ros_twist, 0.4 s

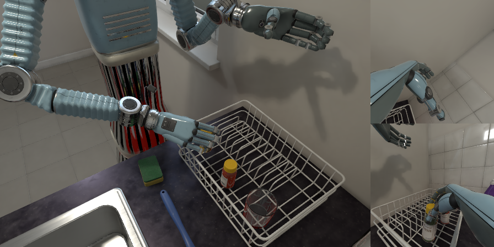R 425 76 153, -8 68 -72, 91 35 23, 34, tips 16 65 127, 26 115 128, 6 116 128, -11 110 122, -27 113 106. L 515 256 458, 83 -55 -5, -55 -83 2, 108, tips 16 -23 126, 25 -155 127, 7 -155 127, -11 -156 122, -28 -156 103. Camera 842 -241 706, -62 36 -70, 52 85 -2

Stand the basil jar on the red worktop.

right_twist: {linear: {x: 0.016, y: -0.052, z: 0.191}, angular: {x: -0.01, y: 0.00, z: -0.26}}
right_gripper: {position: 0.019}
right_thumb: {thumb_x: 0.000, thumb_y: 0.000, thumb_z: 0.000}
right_index: {index_x: 0.000, index_y: 0.000, index_z: 0.000}
right_middle: {middle_x: 0.000, middle_y: 0.000, middle_z: 0.000}
right_ring: {ring_x: 0.000, ring_y: 0.000, ring_z: 0.000}
right_little: {little_x: 0.000, little_y: 0.000, little_z: 0.000}
left_twist: {linear: {x: 0.000, y: 0.000, z: 0.000}, angular: {x: 0.00, y: 0.00, z: 0.00}}
left_gripper: {position: 0.108}
left_thumb: {thumb_x: 0.000, thumb_y: 0.000, thumb_z: 0.000}
left_index: {index_x: 0.000, index_y: 0.000, index_z: 0.000}
left_middle: {middle_x: 0.000, middle_y: 0.000, middle_z: 0.000}
left_ring: {ring_x: 0.000, ring_y: 0.000, ring_z: 0.000}
left_little: {little_x: 0.000, little_y: 0.000, little_z: 0.000}
